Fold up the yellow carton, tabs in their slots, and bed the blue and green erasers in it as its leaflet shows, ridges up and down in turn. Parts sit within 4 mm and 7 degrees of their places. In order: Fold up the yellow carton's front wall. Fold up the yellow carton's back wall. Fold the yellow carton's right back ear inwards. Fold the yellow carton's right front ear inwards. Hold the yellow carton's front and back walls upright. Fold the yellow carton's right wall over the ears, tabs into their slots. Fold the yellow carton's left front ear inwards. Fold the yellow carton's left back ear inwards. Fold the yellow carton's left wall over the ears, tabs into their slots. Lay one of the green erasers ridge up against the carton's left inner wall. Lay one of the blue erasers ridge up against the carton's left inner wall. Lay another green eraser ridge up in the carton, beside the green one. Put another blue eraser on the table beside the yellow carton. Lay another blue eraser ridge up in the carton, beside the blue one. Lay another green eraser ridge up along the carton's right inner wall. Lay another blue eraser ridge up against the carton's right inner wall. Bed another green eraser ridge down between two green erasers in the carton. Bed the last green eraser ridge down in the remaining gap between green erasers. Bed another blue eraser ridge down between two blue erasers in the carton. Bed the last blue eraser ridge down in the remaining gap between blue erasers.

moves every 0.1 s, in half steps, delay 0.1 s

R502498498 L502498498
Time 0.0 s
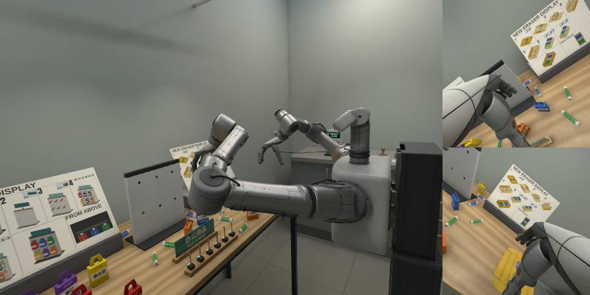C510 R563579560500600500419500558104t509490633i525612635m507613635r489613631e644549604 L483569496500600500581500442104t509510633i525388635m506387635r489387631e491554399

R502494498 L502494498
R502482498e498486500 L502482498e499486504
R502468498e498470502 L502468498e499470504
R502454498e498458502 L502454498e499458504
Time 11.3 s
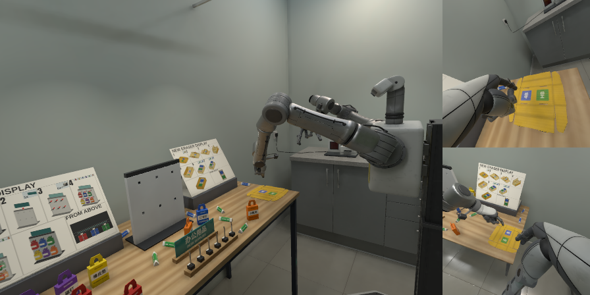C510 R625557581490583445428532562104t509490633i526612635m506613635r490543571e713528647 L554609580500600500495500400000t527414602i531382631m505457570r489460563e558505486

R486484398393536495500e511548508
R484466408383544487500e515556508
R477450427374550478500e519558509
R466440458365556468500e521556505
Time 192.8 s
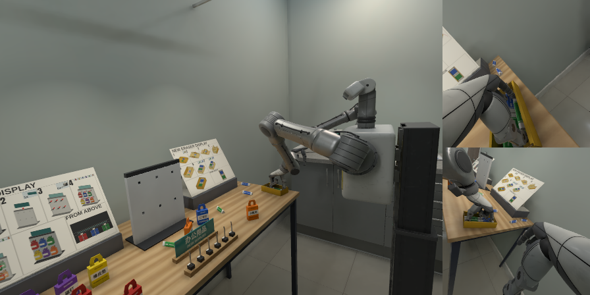C510 R627607650485598486401485507061t510498634i516604635m507547580r489543571e727519620 L582634606500600500570500428050t511494633i516403636m507452569r489454561e562525530

L500490502485498490500t500501500m500500506r500501506
L499486504477498482500m500500506r500501506
R500498498 L497484504475500478500m500501505
L495486503475500478500r500501503
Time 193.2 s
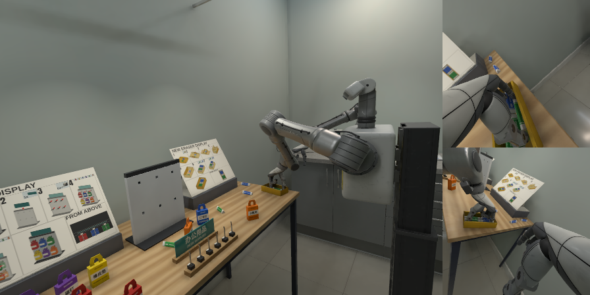C510 R627607650485598486401485507061t510498634i516604635m507547580r489543571e727519620 L582632606511598486569482430051t511495633i516403636m507453577r489456568e562524529

L498488502475500478500i500501500
L503490494479500480500e501516506
L513496484
L518500479i500502500
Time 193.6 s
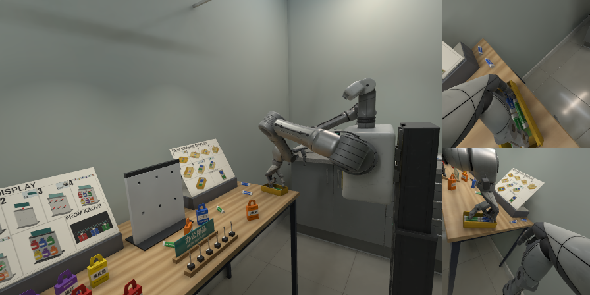C510 R627607650485598486401485507061t510498634i516604635m507547580r489543571e727519620 L583630605524594474566465434051t511495633i516402635m507453579r489456570e561524529

L518500475498500500500i501503500
L516500476
L516500476
L513494484502500502500
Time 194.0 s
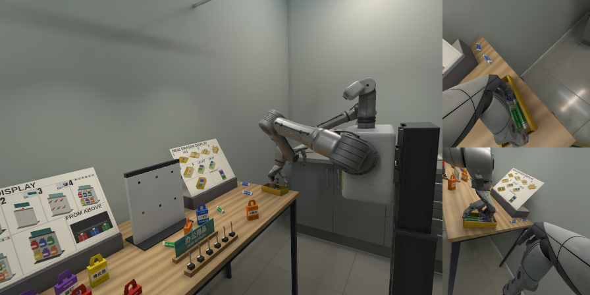C510 R627607650485598486401485507061t510498634i516604635m507547580r489543571e727519620 L586630601524593473566464434050t511495633i517404635m507453579r489456570e561522529

L503482494505500505500
L495460503513500510500
L495430503521500518500i499499500
L500428498523500520500m500500501r500500501e521436485
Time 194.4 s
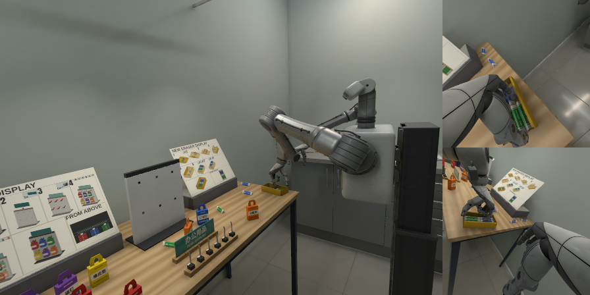C510 R627607650485598486401485507061t510498634i516604635m507547580r489543571e727519620 L586623602517597481568475431050t511495633i517404635m507453579r489456570e562515527

L503456494e517462493
Lr500500501
hold
L498500500
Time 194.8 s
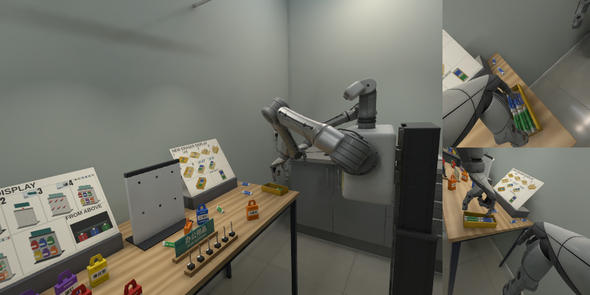C510 R627607650485598486401485507061t510498634i516604635m507547580r489543571e727520620 L586618602511598487569483430050t511495633i516404635m507453579r489456571e564510525

L486492498502500500500t499502500i500498500m500500501
L458478497504496503500t499505500i500494500
L422474495505492505500t498508500i500491500
L393482497507490507500t498510500i500491500e464496474
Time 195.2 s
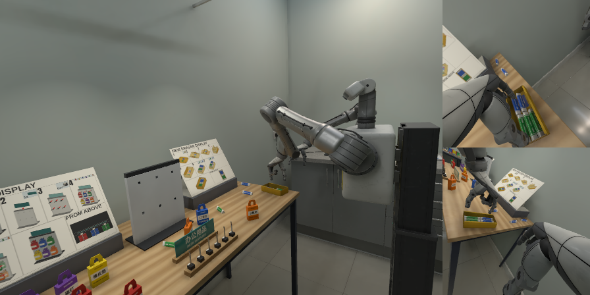C510 R627607650484598486401485507061t510498634i516604635m507547580r489543571e727519620 L578614602510599489571485432058t510500634i516397635m507453580r489456571e561508522

L377492496509488509500t499507500e459504475
L373496498509488509500e457512475
L373502498509488509500e455522477
L379514497509488509500e458532481
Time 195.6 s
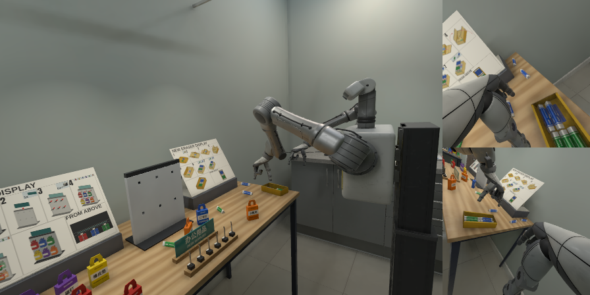C510 R627607650485598486401485507061t510498634i516604635m507547580r489543571e727520620 L551614602505600495577493437068t509507633i516392635m507453580r489456571e552509516

L397530496509488508500e463542490
L421548497507492507500e472552499
L452550498505496505500
L480530497
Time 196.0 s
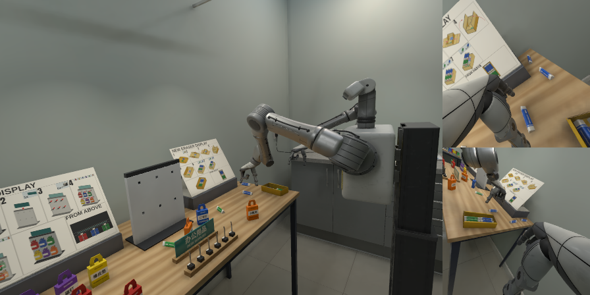C510 R627607650485598486401485507061t510498634i516604635m507547580r489543571e727519620 L534623602501600499581499442068t509507634i516392635m507453580r489456571e545518514

hold
L503498496
hold
hold
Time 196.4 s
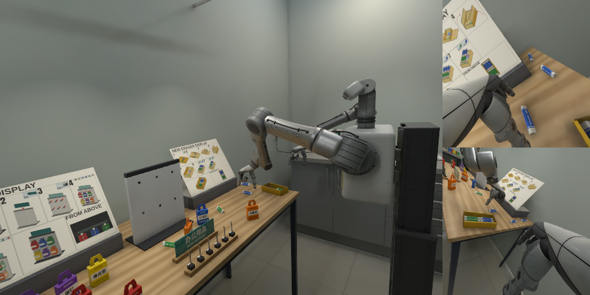C510 R627607650484598486401485507061t510498634i516604635m507547580r489543571e727519620 L534624602500600500581500442068t509507634i516392635m507453580r489456571e545519514

L500518500500498500500t500498500i500502500
L500536500t501495500i501505500
L500542498t501492500i500508500
L498536498t501490500i500509500
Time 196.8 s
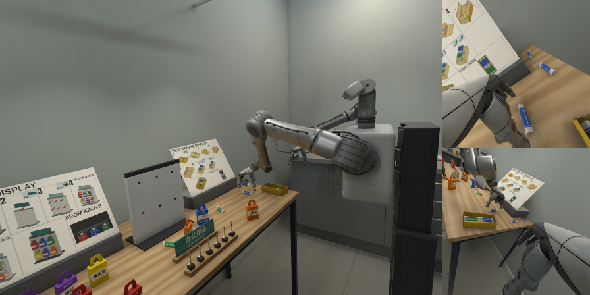C510 R627607650485598486401485507061t510498634i516604635m507547580r489543571e727519620 L533630602500600500582500442060t510501634i516398635m507453580r489456571e544524516

L500530498t502490500i500510500e502528511
L501522496t502489500i500510500e504520511
L503512496t500498500i500501500
Lt500494500i500505500m500500499
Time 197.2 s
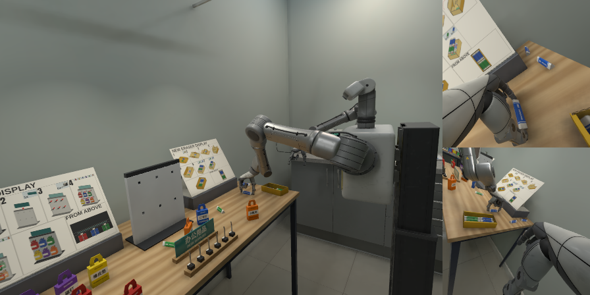C510 R627607650485598486401485507061t510498634i516604635m507547580r489543571e727519620 L533635602500600500582500442044t512491634i516408635m507453580r489456571e544528517

Lt500490500i501509500m500500497r500500497
Lt500488500i501512500m500500496
Lt500490500r500500497
Lt500489499i501513499m500500497r500500497
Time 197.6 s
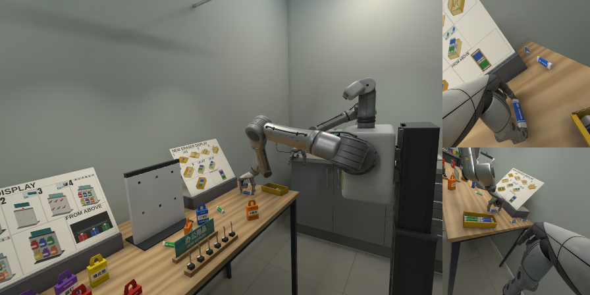C510 R627607650485598486401485507061t510498634i516604635m507547580r489543571e726519620 L533635602500600500582500443041t512488634i516409636m507453577r489456568e544528517

L501500496t500490499m500500497r500500497
Lt500489499i501512499m500500497r500500497
Lt500489499m500500497r500499497
L503494496t500489500i501511500m500500497r500499497
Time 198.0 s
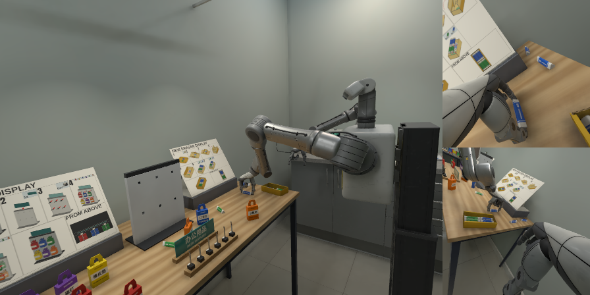C510 R627607650485598486401485507061t510498634i516604635m507547580r489543571e727519620 L533635602500600500582500442040t512488634i516410635m507453573r489456564e544528517

L505468497t500489500m500500497r500499497
L512436500498502500500t500489499m500500497r500499498
L538412504497504495500t500489499m500499498e526434500
L569410509493508493500t500489499m500499498r500499499e541428507
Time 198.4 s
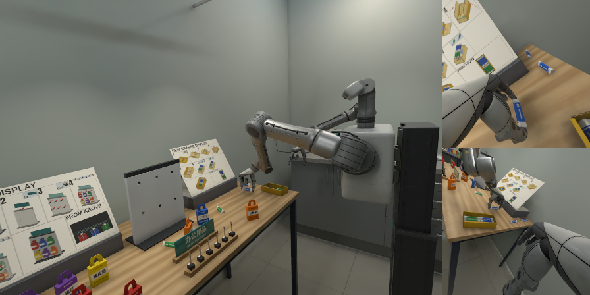C510 R627607650485598486401486507061t510498634i516604635m507547580r489543571e727519620 L536624603501600499581499441040t512488634i517410636m507453569r489454561e546520516

L601438514489512490500t500490499m500499499
L622472520486514488500t500490499m500499499e536498528
L632494521486514486500t500490499e533522536
L628502521486514486500t500489499e540522539
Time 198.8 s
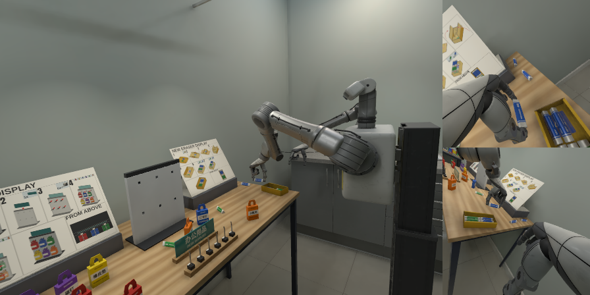C510 R627607650485598486401485507061t510498634i516604635m507547580r489543571e727520620 L560616607509599491575487435041t512488634i517410636m507452568r489454560e553515520

L613512516488514488500t500489499e546522542
L589522510491512491500t500489499e539528537
L552518504495506493500t500489499
Lt500489499
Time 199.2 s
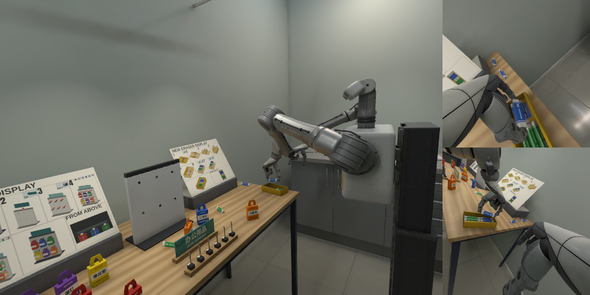C510 R627607650485598486401485507061t510498634i516604635m507547580r489543571e727519620 L579620610515597483569478431041t512488634i517410636m507451568r489454560e561519527

Lt500490499
Lt500490499
L501502496t500489499
L502520498t500489500
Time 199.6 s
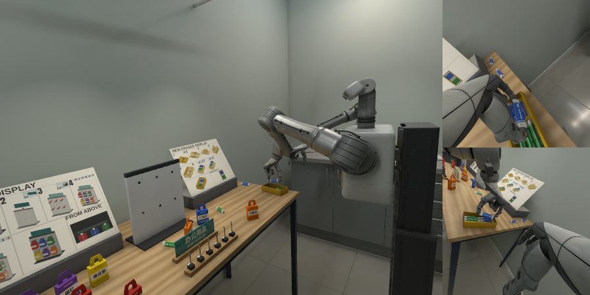C510 R627607650485598486401485507061t510498634i516604635m507547580r489543571e727519620 L579620610515597483568477431041t512488634i517410636m507451568r489454560e561519527

L500540498t500489500
L498544498t500489499
L498534498t500489499
L500522498t500489499
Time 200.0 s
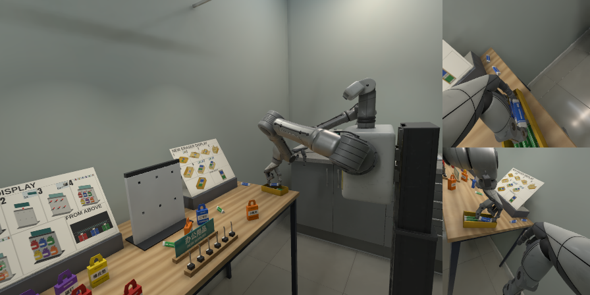C510 R627607650485598486401485507061t510498634i516604635m507547580r489543571e727519620 L579628610515597483568477431041t512488634i517410636m507451568r489454560e560525529

L501514496t500490499
Lt500490499
Lt500489499
Lt500489499
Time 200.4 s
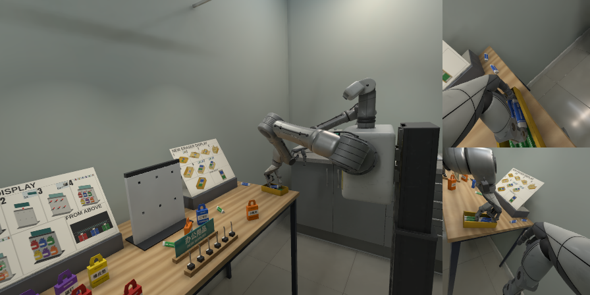C510 R627607650485598486401485507061t510498634i516604635m507547580r489543571e727519620 L579630610515597483569477431041t512488634i517410636m507451568r489454560e560527529

Lt500489499
Lt500489499
Lt500490500
Lt500495500i500505500
Lt500499500i500500501
Lt500500499i500499500
Lt500501500
Li500500499
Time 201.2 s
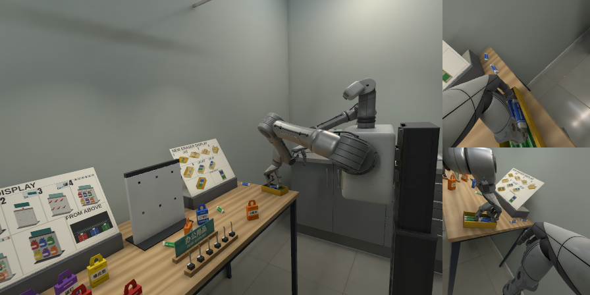C510 R627607650485598486401485507061t510498634i516604635m507547580r489543571e727519620 L579630610515597483569477431044t512490633i516408636m507451568r489454560e560527529

Lt500501500i500499500
Lt499503500i500495500
Lt499504500
Lt499502500i500496500
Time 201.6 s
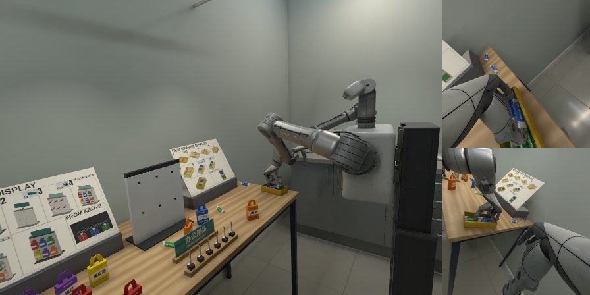C510 R627607650485598486401485507061t510498634i516604635m507547580r489543571e727519620 L579630610515597483569477431049t511493634i516405636m507451568r489454560e560527529

hold
L500494498507500507500
L501490496518500517500e514480502
L503484494527500523500e516476503
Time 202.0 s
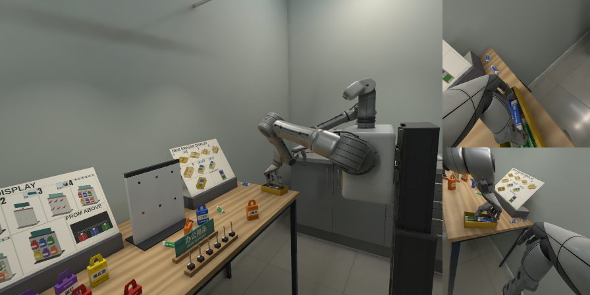C510 R627607650485598486401485507061t510498634i516604635m507547580r489543571e727519620 L578630610510599488570485430050t511494634i516403636m507451568r489454560e561525529

L505482493530500525500i501500500m500501502r500501502
L503484492528500525500t500501500i500501500m500501506r500501505
L501486496527500523500m500502508r500501506
L498492500521500518500m500501508r500501506e491526503
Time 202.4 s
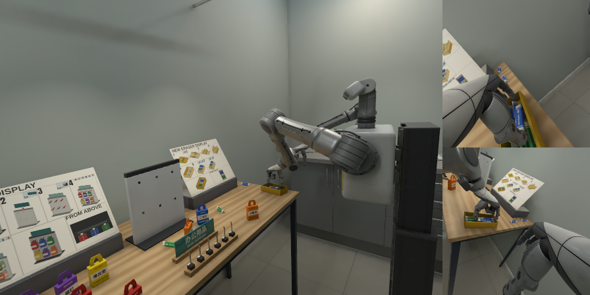C510 R627607650485598486401485507061t510498634i516604635m507547580r489543571e727519620 L578626611492599508570511429050t511494634i517403636m507453573r489455565e563522529

L495498503513500508500m500500506r500501505e482534499
L491502507506500503500r500501504
L491504509
L492504509502500502500m500500501
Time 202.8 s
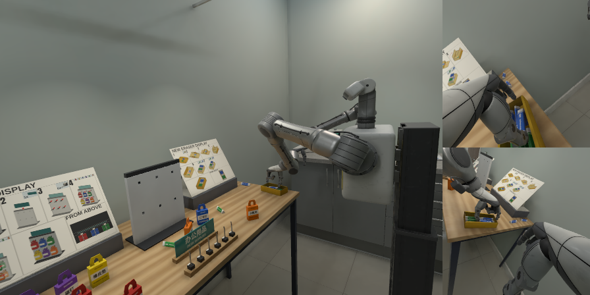C510 R627607650485598486401485507061t510498634i516604635m507547580r489543571e727519620 L576627612488598514569518430050t511495634i516404636m507453579r489456570e560526529

L491502509
L491502509
L491502507
L493494503498502498500
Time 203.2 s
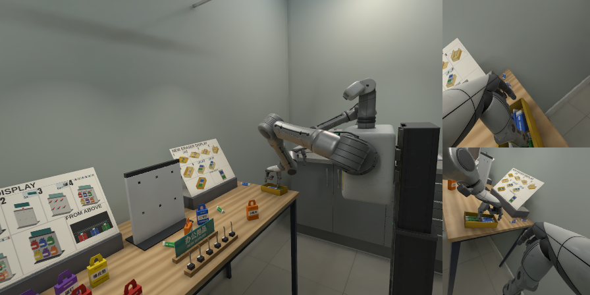C510 R627607650485598486401485507061t510498634i516604635m507547580r489543571e727519620 L575627615487598514569519430052t511497633i516404636m507453580r489456571e560528529

L498480502495500495500
L500462498488500488500
L503442494479500482500r500500501
L503444494479500482500
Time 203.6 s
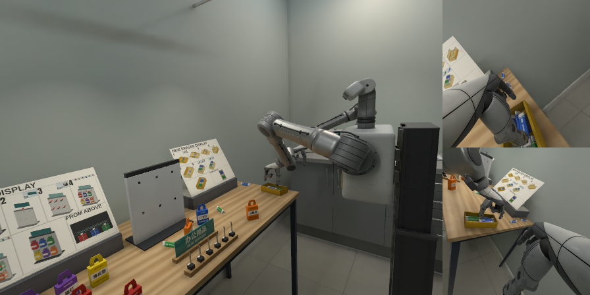C510 R627607650485598486401485507061t510498634i516604635m507547580r489543571e727519620 L574621614495600505570507429050t511495634i516404636m507453580r489456571e559522527

L503466494e509474497
L503490496497500495500e508490501
Le504502503
L500500498500500500500
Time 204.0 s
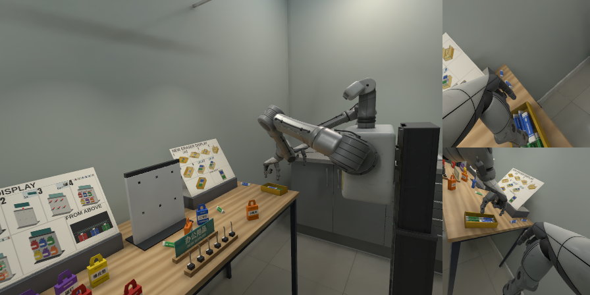C510 R627607650485598486401485507061t510498634i516604635m507547580r489543571e727519620 L575617614500600500570500429050t511495634i516404636m507453580r489456571e560518526

L501498496
L502506488509500509500
L504522476523498522500
L507534471530498525500
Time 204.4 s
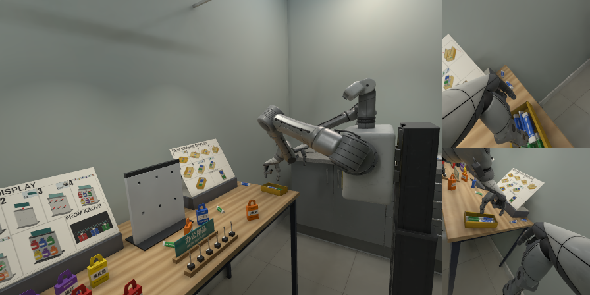C510 R627607650485598486401485507061t510498634i516604635m507547580r489543571e727519620 L575619613493600506570510429050t511495634i516404636m507453580r489456571e560519527

L508540475527498521500
L505538483516500513500e488560510
L504536490507500505500e485558506
L500526498e491542505
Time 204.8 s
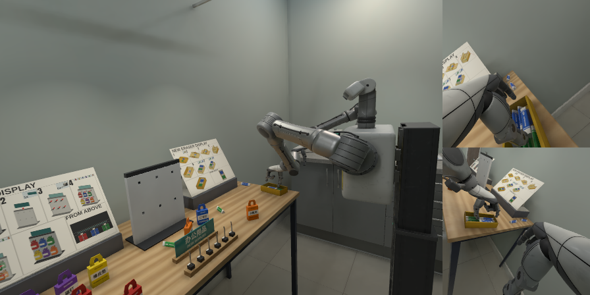C510 R627607650485598486401485507061t510498634i516604635m507547580r489543571e727519620 L576626610483597519569526432050t511495634i516404636m507453580r489456571e558529528

L495512503
L491500507
L491498509
L491500509
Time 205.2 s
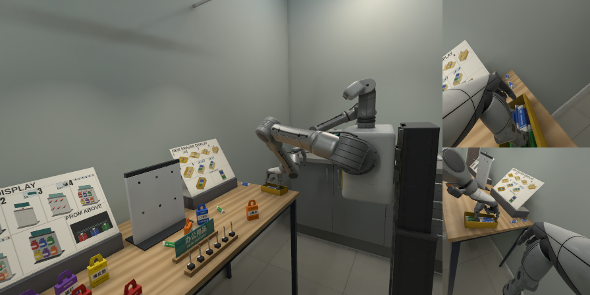C510 R627607650485598486401485507061t510498634i516604635m507547580r489543571e727519620 L574628612483597519569526432050t511495634i516404636m507453580r489456571e557532528

L491500509
L493498507
L497496506
L499498504
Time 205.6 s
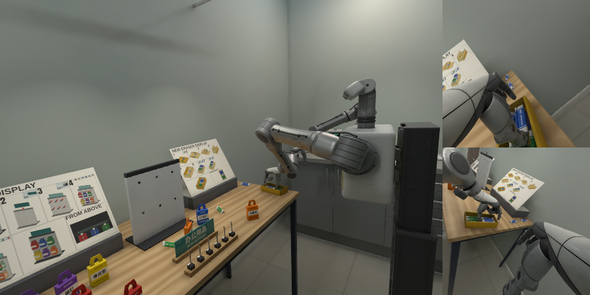C510 R627607650485598486401485507061t510498634i516604635m507547580r489543571e727519620 L572628614483597519569525432050t511495634i516404636m507453580r489456571e557532528

L499498504
L502494500
L505488497
L505476493
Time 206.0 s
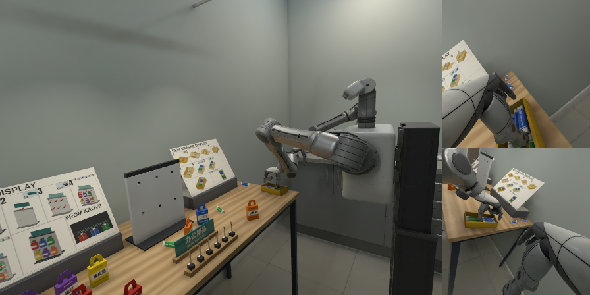C510 R627607650485598486401485507061t510498634i516604635m507547580r489543571e727519620 L573628614483597519569526432050t511495634i516404636m507453580r489456571e557532528

L503462494e505472497
L501452496e505464495
L500448498e505460493
L501458496e503472494
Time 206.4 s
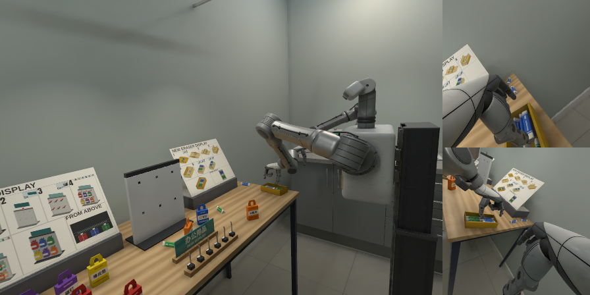C510 R627607650485598486401485507061t510498634i516604635m507547580r489543571e727519620 L573619614483597519569526432050t511495634i516404636m507453580r489456571e557525527

hold
L501494496
L500498498
hold
L505502493495500493500
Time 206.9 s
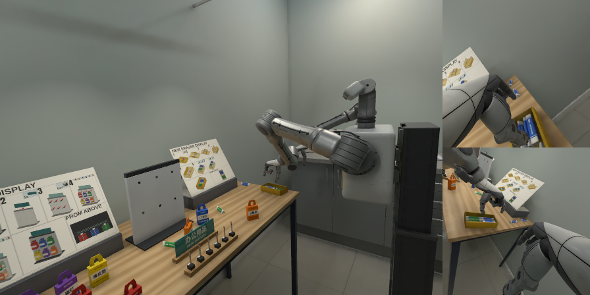C510 R627607650485598486401485507061t510498634i516604635m507547580r489543571e727519620 L573617614483597519569526432050t511495634i516404636m507453580r489456571e557523526

L513512482486500475500
L517520472476500462500
L520524467473500455500e471506481
L521522471474500457500e478508486
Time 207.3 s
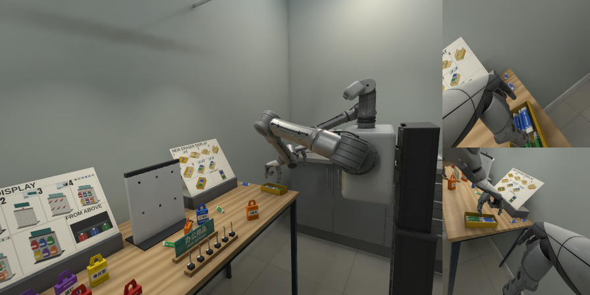C510 R627607650485598486401485507061t510498634i516604635m507547580r489543571e727519620 L577620610501600507572504430050t511495634i516404636m507453580r489456571e552524523

L518522479481500467500e483514491
L510522485487500478500e490520498
L503522492
L501518496
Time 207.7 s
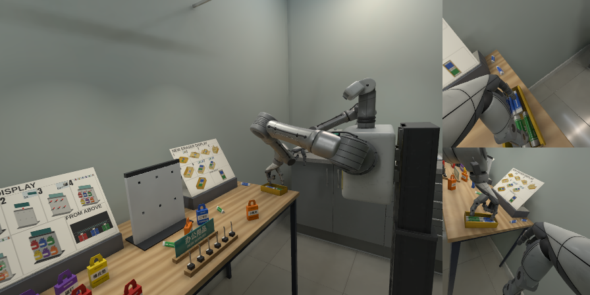C510 R627607650485598486401485507061t510498634i516604635m507547580r489543571e727519620 L580625606523597496570481431050t511495634i516404636m507453580r489456571e549526521

L501512496
L500506498
L500504498
L502506498
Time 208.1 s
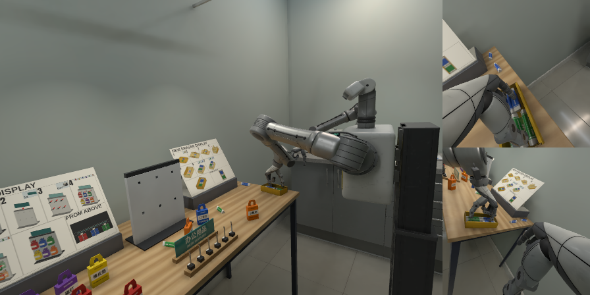C510 R627607650485598486401485507061t510498634i516604635m507547580r489543571e727519620 L580628606523597496570481431050t511495634i516404636m507453580r489456571e549528522

L504506501i500499499
L506506501
L508506501
L508504501i500498500
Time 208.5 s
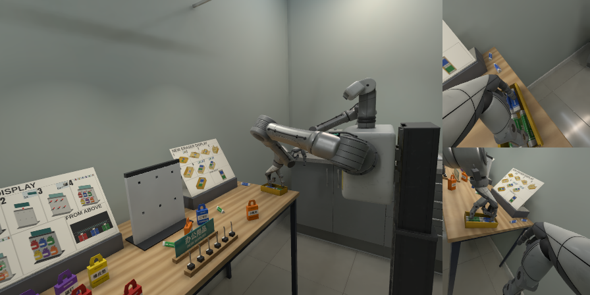C510 R627607650485598486401485507061t510498634i516604635m507547580r489543571e726519620 L581628607522597496570481431050t511495634i516404635m507453580r489456571e550529522

L504500499
L503494496
L501488496
L500478498
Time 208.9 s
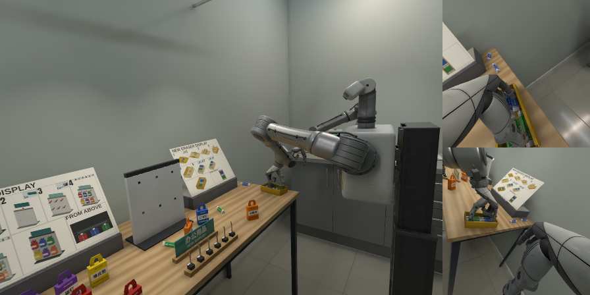C510 R627607650485598486401485507061t510498634i516604635m507547580r489543571e727519620 L582628607523597496570481431051t511495634i516403635m507453580r489456571e550528522

L502464498
L502454498i500501500e509468497
L501452496e509464495
L501462496
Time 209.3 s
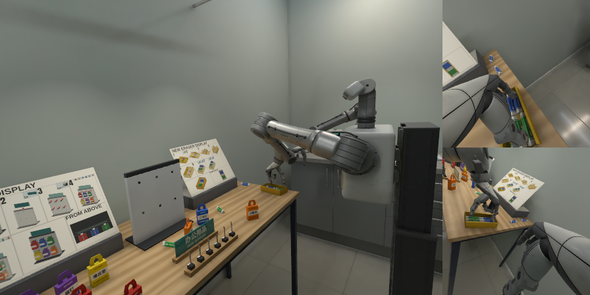C510 R627607650485598486401485507061t510498634i516604635m507547580r489543571e727519620 L582621607523597496570481431050t511495634i516403635m507453580r489456571e551522521

L501480496
hold
hold
hold
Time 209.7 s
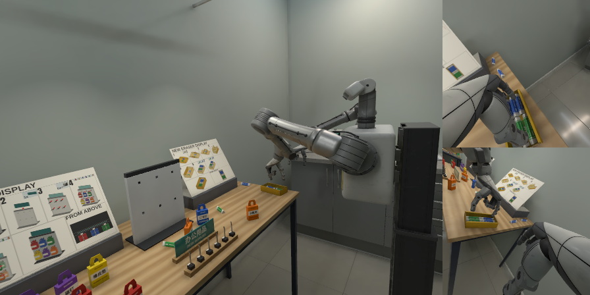C510 R627607650485598486401485507061t510498634i516604635m507547580r489543571e727519620 L582617607523597496570481431050t511495634i516404635m507453580r489456571e551520521

L469488477502502498500t500502500i500498500
L436480455508504499500t499505500i500494500
L403478434518504503500t499509500i500491500
L391484422525504508500t498510500i500493501e405508396
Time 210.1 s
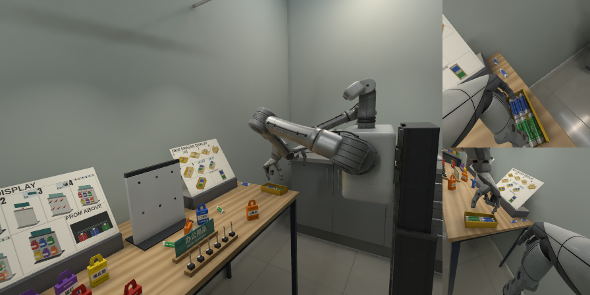C510 R627607650484598486401485507061t510498634i516604635m507547580r489543571e727519620 L574615602523597499569483429056t511498634i516399635m507453580r489456571e541519510

L384492414531502511500i500494500e402524379
L386496415532502513500i500497500
L386500417530502513500
L383502418527502508500e430562357
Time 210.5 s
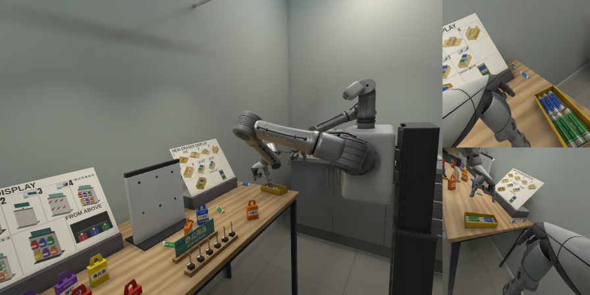C510 R627607650484598486401485507061t510498634i516604635m507547580r489543571e727519620 L550613586514597519568505427068t509507634i516391635m507453580r489456571e522526483

L382502418520506501500e448546356
L379502420511510496500e467524365
L379502422502512488500e484494384
L379500424495514483500e499468417
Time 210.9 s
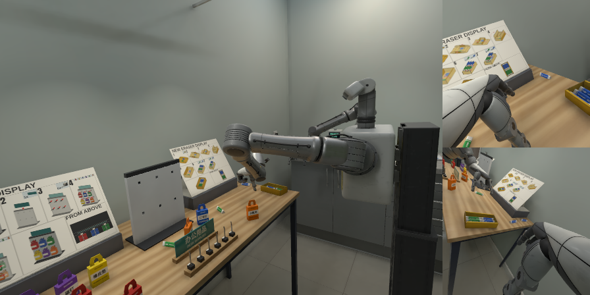C510 R627607650484598486401485507061t510498634i516604635m507547580r489543571e727519620 L526614570514594530564514425069t509507634i516391635m507453580r489456571e515531455

L380500426489518480500e511440457
L382504428489518478500e520422503
L387514433493514481500e516446525
L399530435494512487500e506486527
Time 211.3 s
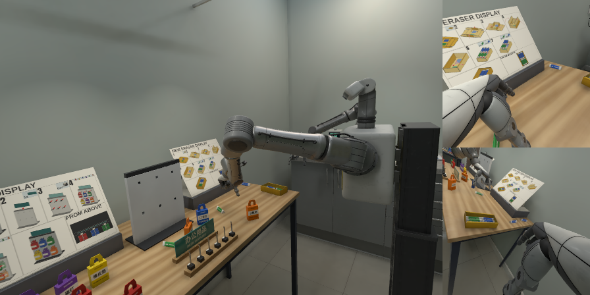C510 R627607650485598486401485507061t510498634i516604635m507547580r489543571e727520620 L502615554531593521556500417068t509507634i516391635m507453580r489456571e517520451

L416544444501508492500e492528515
L435552453503506496500e485552504
L464536472
L488512488
